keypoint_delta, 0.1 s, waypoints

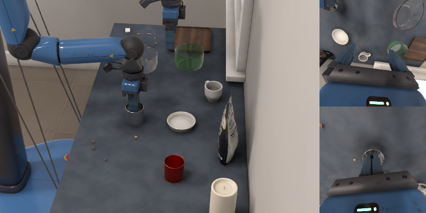R -84 1061 1367, 0 100 0, 21 0 98, 7. L 36 905 1543, 0 100 0, 10 0 100, 94. Camera 1882, 0 61 79, 100 0 0

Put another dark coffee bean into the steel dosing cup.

R500509500499499492501499508 L500500500
